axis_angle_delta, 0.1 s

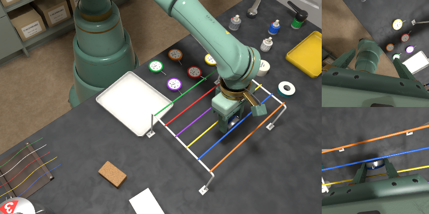R 516 -416 911, 18 -14 -97, -61 -79 0, 48. L 348 -26 1018, -1 1 -100, 1 -100 -1, 110. Camera 368 -803 1569, -6 51 -86, 98 18 4

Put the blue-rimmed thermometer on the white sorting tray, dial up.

right position: -0.1 0.0 1.9; rotation: 0.61 0.79 -0.01 5.1; gripper: 4.6
left position: 0.0 0.0 0.0
